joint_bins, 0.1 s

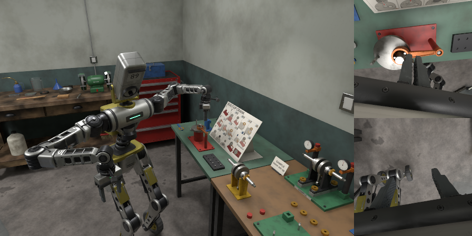R joints 62 80 -62 127 -93 93 -134, 330 -321 132, 0 0 -100, 0 -100 0, 70. L joints 83 116 -73 116 -83 98 42, 224 515 205, 0 0 -100, 67 -74 0, 6. Torso joints 377. Base. Camera 1132 -723 850, -64 67 -39, 73 69 -2

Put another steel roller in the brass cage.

128 128 128 128 128 128 128 162 127 134 120 129 125 120 122 13 128 128 128 128
